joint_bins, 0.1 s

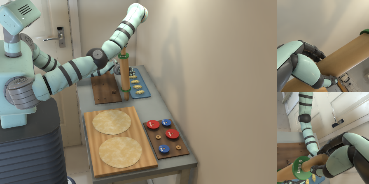R joints 108 13 -33 33 146 -133 -22, 527 59 352, 9 3 -100, -51 86 -2, 23, tips 13 20 105, 18 55 106, 3 55 106. L joints 40 18 -5 69 144 -77 32, 547 70 179, -42 -87 26, -91 42 -7, 39, tips 14 -13 105, 18 -64 105, 3 -64 106. Torso joints 260. Base. Camera 140 -1233 979, 29 78 -56, 94 -33 3

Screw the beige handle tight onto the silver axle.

128 128 128 128 128 128 128 15 129 134 125 128 124 126 129 127 126 128 128 128 128 128 128 128 75 128 128 128 128 128 128 128 128 128 128 128 128 128
